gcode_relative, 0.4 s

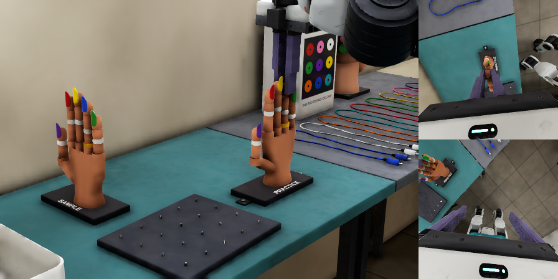R 368 44 349, 0 0 -100, -1 -100 0, 128. L 500 345 216, 1 1 -100, -68 -74 -1, 18. Camera -824 390 553, 94 8 -32, 8 -100 0

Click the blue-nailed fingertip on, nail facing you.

T1 G91 G1 X0.0 Y-0.1 Z0.0
T2 G91 G1 X0.2 Y-0.3 Z2.7 A0.0 B0.0 C0.0 S0.0
